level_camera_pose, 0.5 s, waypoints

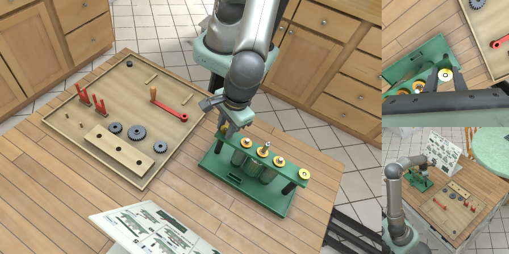R 158 577 413, 1 100 0, -52 1 85, 29. Base. Camera 718, 8 81 58, 99 -10 0
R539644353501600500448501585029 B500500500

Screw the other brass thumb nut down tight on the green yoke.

R540644353501600500506500600000
